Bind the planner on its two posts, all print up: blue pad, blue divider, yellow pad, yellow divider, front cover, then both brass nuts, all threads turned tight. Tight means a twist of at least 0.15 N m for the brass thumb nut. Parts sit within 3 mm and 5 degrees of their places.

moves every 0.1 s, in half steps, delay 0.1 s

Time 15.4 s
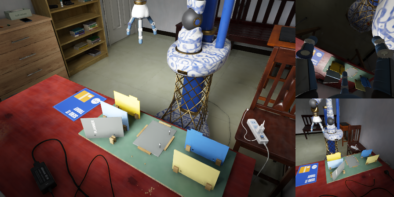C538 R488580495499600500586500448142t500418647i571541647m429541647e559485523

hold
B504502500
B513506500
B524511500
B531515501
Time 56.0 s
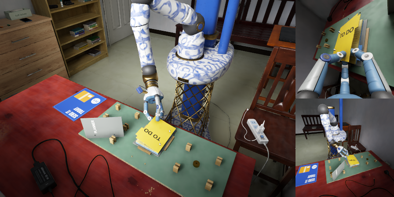C538 R506638400512546412469586540008t500496645i513509648m487509648e493529465

R499496506t500498500i502499500m498500500
R498496511t500498500i502500500m498500500
R499496513t500498500i503501500m497501500
R499496518t500488500i506503499m494503499
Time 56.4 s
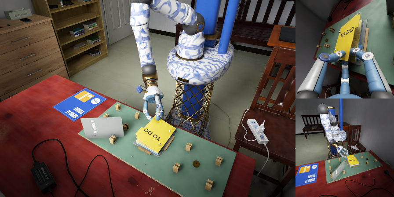C538 R506638401512546412469586540012t500493645i515510648m485510648e493528465

R497496521t500483501i509504499m492504499
R495498525i506502499m495502499
R494498527i502500499m498500499
R492490514505504503500
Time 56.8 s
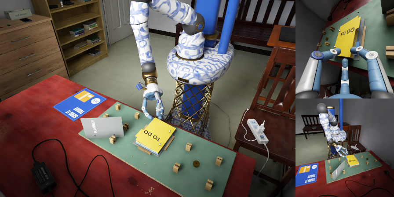C538 R505637405512546412469586540032t500478646i522513647m479513647e492527468

R489478496512508507500
R483468478522516513500
R474460469531524518500
R467456462537528524500
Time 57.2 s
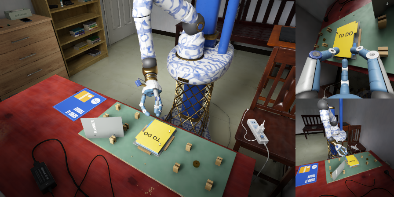C538 R502633405504553416467581549033t500476646i522512647m479512647e499518468

R462456462540530523500
R463462465536528521500
R470470469531524518500e603468465
R471476470530522515500e620486445
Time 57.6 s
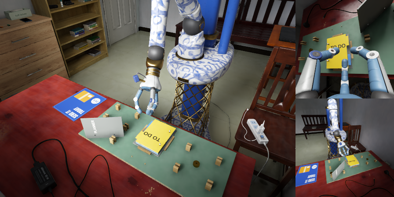C538 R494625398479572434469559574033t500476646i522512647m479512647e521503464

R466476467532524516500e634502432
R462472466535526520500e630518432
R462474466537530524500
R462476466541532526500
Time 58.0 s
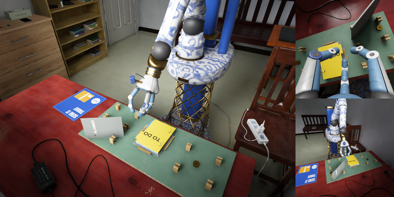C538 R487620392462582457477537590033t500476646i522512647m479512647e545503452

R468480468543530525500e560558436
R473484471545530526500e531564439
R479488476545530526500e507570440
R484490479543530525500e490576441
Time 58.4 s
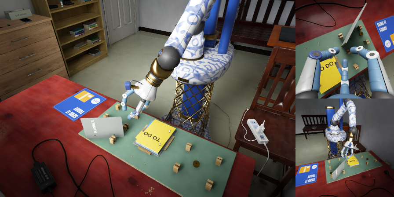C538 R480616387442581492494505600033t500476646i522512647m479512647e557513439

R491494483535526520500e481570452
R494498490526520515500e478556466
R496498495516510509500e483534481
hold
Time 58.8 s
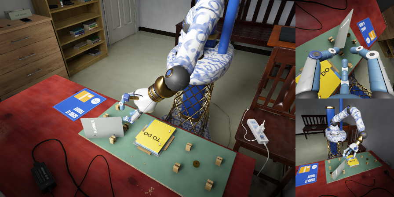C538 R478614384433570524514480597033t500476646i522512647m479512647e554527430

hold
R499500502
hold
hold
R487512502500502500500e483506497
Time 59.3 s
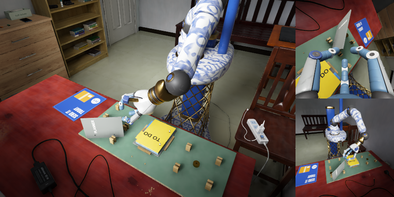C538 R477614384432568527515478596033t500476646i522512647m479512647e553528429

R474526501e466514494
R468534500e459518495
R470534499e463520497
R475526499
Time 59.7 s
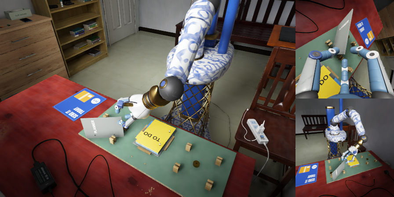C538 R472619384432568528517478596033t500476646i522512647m479512647e547531428

R479520500
R488512500
hold
hold
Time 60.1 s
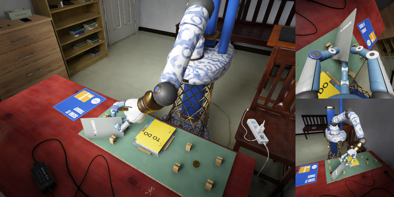C538 R468623384432568527516478596033t500476646i522512647m479512647e543535427

R500498500
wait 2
Rt500511501i492496501m508496501
Rt500516498
Rt500517496i492495500m509495500
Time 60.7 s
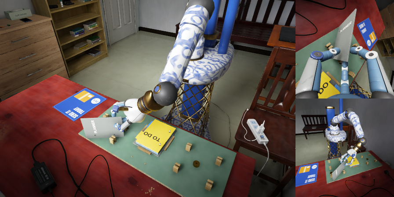C538 R468623384432568527516478596025t500481647i519511647m482511648e543535427

Rt500519492i495497499m505497499
Rt500518491i496498499m503498499
Rt500518491i494496498m504496498
Rt500518490i493492496m505492496
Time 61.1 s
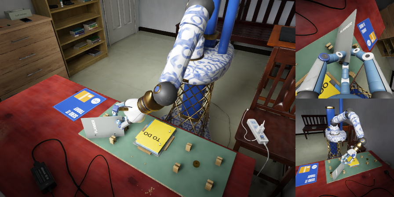C538 R468623384432568527516478596009t500496643i514511648m487511648e543535427

Rt500518489i491487495m506487495
Rt500518489i491482493m507483493
Rt500518488i491481491m509481491
Ri491481491m509481491
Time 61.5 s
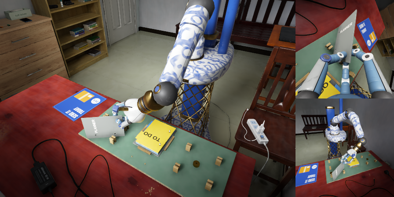C538 R468623384432568527516478596008t500498644i513511648m487511648e543535427

hold
R500496500
R499478497
R501462494498500499500
R500458496
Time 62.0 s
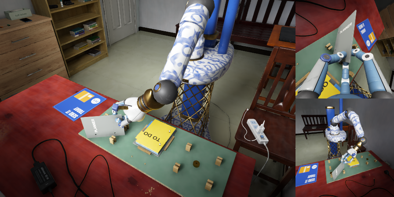C538 R468620383432568527516478596008t500498644i513511648m487511648e543534427

R502466501495496497500
R504474505481488493500
R507478511468482488500
R511482513459476483500
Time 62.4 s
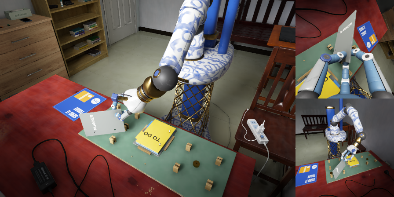C538 R469614383433573516510487599008t500498644i513511648m487511648e543525432

R515490513455472481500
R520496514452472479500
R524500514452472479500
R529508517453472477500
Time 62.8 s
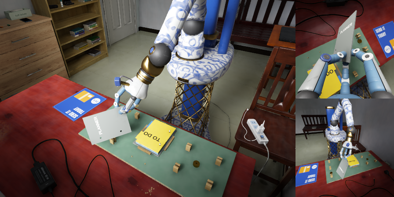C538 R472612385445580478491520597008t500498644i513511648m487511647e544508446

R536516518454472476500e505484519
R541522521452470475500e490498506
R542528524452470475500
R547534530455470474500
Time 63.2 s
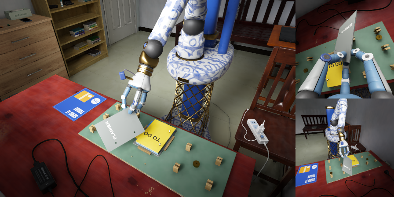C538 R481616388467574442478554581008t500498644i513511648m487511647e545504451

R551538532455470474500
R554540534455470474500
R558542536455470474500
R555542537458470476500
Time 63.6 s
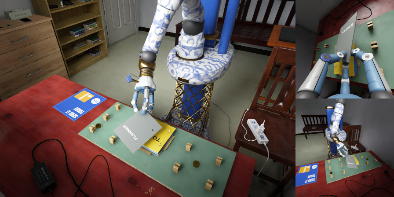C538 R493623394495555416476580554008t500498644i513511648m487511647e531512446

R552542535463472476500
R540534528473480482500
R527526521481486489500
R515516511
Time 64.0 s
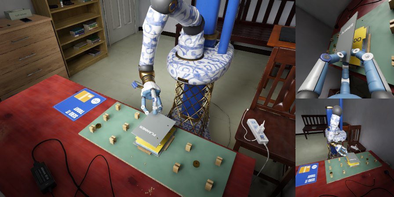C538 R504630401516534407482593531008t500498644i513511648m487511647e514530441

hold
R500502500
hold
hold
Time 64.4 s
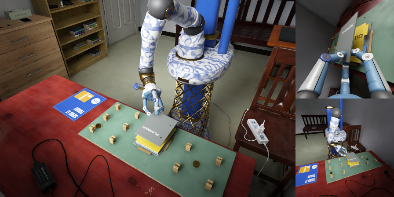C538 R506632402518531407482594528008t500498644i513511648m487511647e510534441

hold
R502512497505502503500
R502524492509504505500
R501522494507504504500
R501516498505502503500
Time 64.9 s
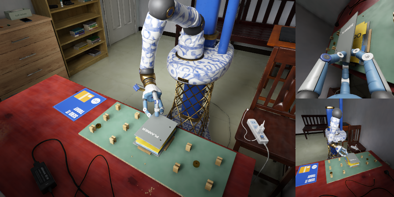C538 R506634401516534408481593531008t500498644i513511648m487511647e511535440

R503512499507500508500
R503508499509500512500e526490487
R501502498506500510500
R501500498502500504500
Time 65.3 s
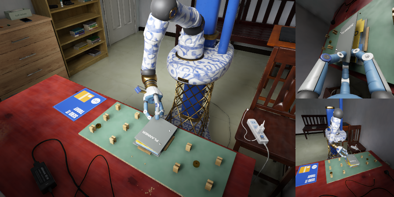C538 R506637401514540409476590536008t500498644i513511648m487511647e514535438

hold
R500500500
Rt500514491i491490494m501497500
Rt500505497i498495498m500499500
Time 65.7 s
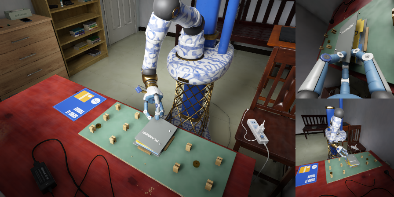C538 R506637401513541410474589537008t500498644i513511648m487510647e515534438

Rt500499500i501500500m500499500
R500500504t500498500i502499500m499500499
R499498506t500498500i502500500m498500500
R499498509t500498500i502500500m497501500
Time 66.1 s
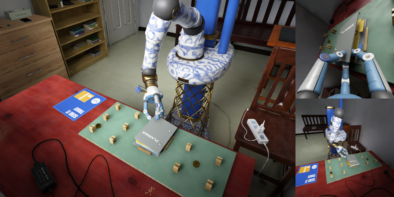C538 R506637401513541410474589537012t500495645i514513648m486511648e515534438

R499498513t500493500i505501499m494502499
R498498520t500482501i510502499m490503499
R496498523m492502499
R497498526t500489501i506501499m496500499
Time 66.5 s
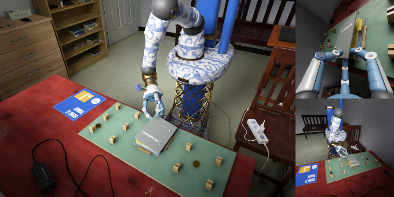C538 R506637404513541410474589537028t500483645i520514647m479514647e514534438

R496496528502500501500t500496501i501499500m501499500
R496484528508500502500i498498500
R496468523515500502500
R499454522524500502500m501499500
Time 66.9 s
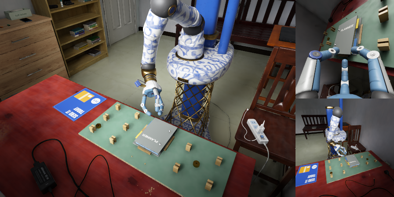C538 R504635410512545411473588540035t500475647i523513647m478513647e513532440

R498450520530500504500
R499460513526500503500
R499476506517500503500
R499490502509498501500
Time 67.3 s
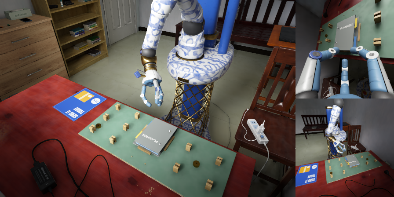C538 R504626414511560421472578555033t500475647i522513647m479512647e524515447

hold
hold
hold
Rt500492503i507504502m493504503
Rt500474505i523513505m477513505
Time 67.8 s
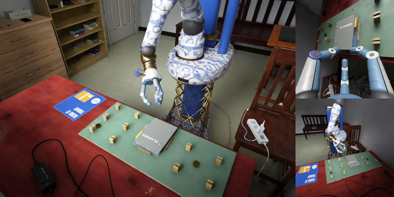C538 R504626414511562422471577557033t500475647i522513647m479512647e527512448

Rt500455503i539522503m461522503
Rt500456498i541524497m459524497
Rt500468495i529517495m471517495
Rm485509495
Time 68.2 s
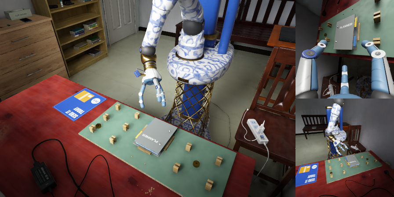C538 R504626414511562422471577557114t500434651i556533652m444532651e527512448

Ri506503498
Rt500498499
R498498499502500501500t500505499i498499499m502499499
R497498498501498505500t500513500i493496500m507496500e510500494
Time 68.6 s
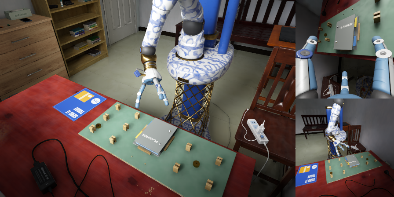C538 R504626414511562422471577557142t500418647i571541647m429541647e527512448

R496500500501492510500i490494500m510494500
R492502498502486517500t500510500i491495500m510494500
R488504497504480525500t500506499i492495499m510494499
R486504496506474534500i492495499m510494499
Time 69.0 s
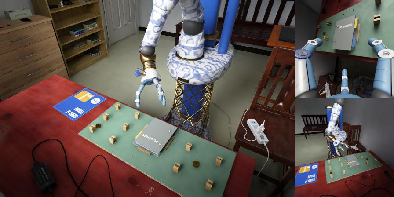C538 R503626414511564424462574556123t500432647i561535647m439535647e528512447

R486504496506468538500t500504500i491495499m510494500
R484502495505462542500t500505500i490494500m511493500
R481500496508458546500t500507500i489494500m512493500
R481500493508456546500t500508500i489494500m511494499
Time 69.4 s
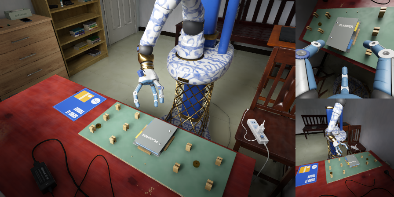C538 R500627413510570429432557546101t500438647i550529646m452528646e532512446

R481498493509456544500t500508500i490494498m511494495e525502489
R478496494510454543500t500508500i490494494m510494491e525502489
R478496494508452542500t500508500i490494490m512493488e521502491
R476496493507452539500t500509499i489494488m510494491
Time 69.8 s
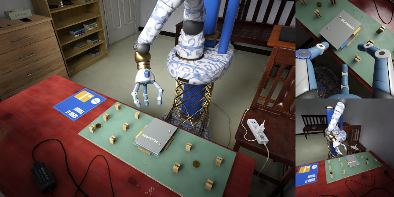C538 R495626412508577437406527521073t500448647i537521644m466519642e537511444

R475494492510450538500t500512494i490494492m509495495
R475492492510448538500t500512490i491495496m502499498
R473492491508450537500t500512488i498499499m503498500
R470492492509448536500t500511492i497498500m502499500e510510487
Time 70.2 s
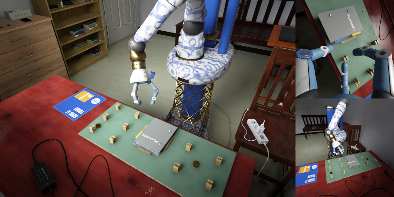C538 R490625411507583445401498484046t500462641i525514633m477513633e540512443

R468494491510446534500t500509496i498499500
R468494491510446531500i499499499
R467494490510446531500t500498502i494496497m506496497
R465496489511444529500t500493501i499500500m501500500
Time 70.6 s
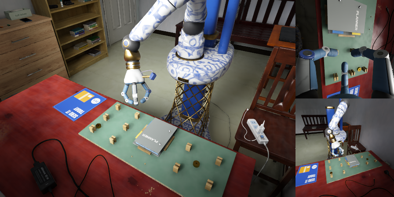C538 R483624409506589454418478447035t500473633i522513633m478512633e541514441

R465498489510444527500t500501499m499501500e496522484
R462498490510444527500t500505498
R460502489511442525500
R459504488510442522500i501500500
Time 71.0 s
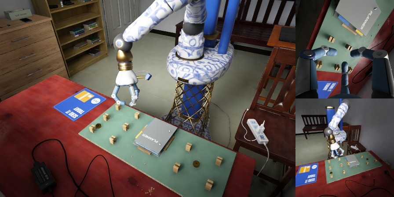C538 R475623407504593464454470417034t500473633i521512633m479512632e539518438

R458508489510442522500e481528484
R458510489511442520500e480532483
R459512488512440519500e476534486
R457516487511440518500e472534488
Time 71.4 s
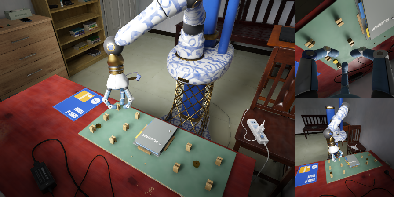C538 R467625404503596474499474403033t500475633i521512633m478513632e534524435

R456518488512440516500e469538489
R456520488513440514500e466540492
R458524489512438511500e466542494
R458526489512440511500e464544495
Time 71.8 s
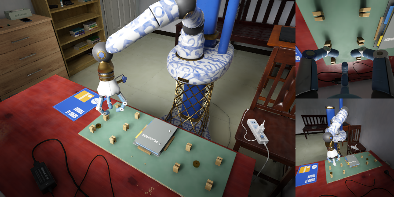C538 R457629402502599484545485412033t500475633i521512633m478513632e527533432

R458528489511442509500e463548497
R460530489510446506500
R462530490510452506500
R467528493507462504500
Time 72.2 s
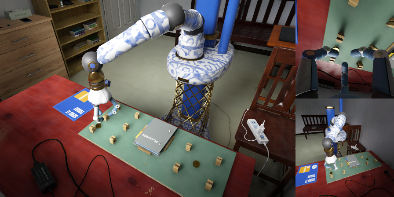C538 R448635400501600494579496439033t500475633i521512633m478513632e519543432

R473526494505470503500
R480522495503480502500
R486516496502488501500
hold
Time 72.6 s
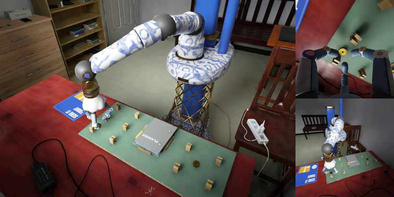C538 R442641398500600500591500458033t500475633i521512633m478513632e512552433

hold
R500500500499500502500
hold
hold
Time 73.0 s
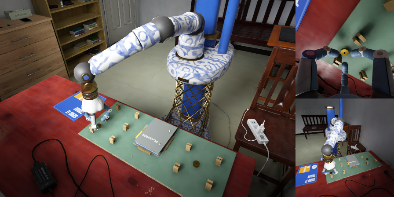C538 R442642398499600499592501461033t500475633i521512633m478513632e511553433

R500514500
R503528499
R503528499
R500516500
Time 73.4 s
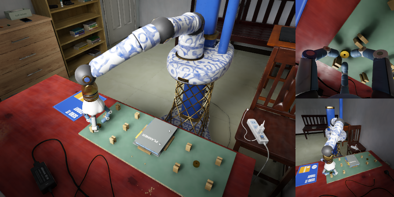C538 R442645398499600499592501461033t500475633i521512633m478513632e511555433

R499508502
hold
hold
hold
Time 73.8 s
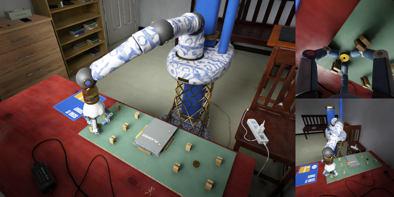C538 R442647398499600499592501461033t500475633i521512632m478513632e511556433

Rt500505500i496498500m504498500
hold
Ri496498500m504498500
Rt500503500i496497500m504497500
Rt500503500i496497500m504497500
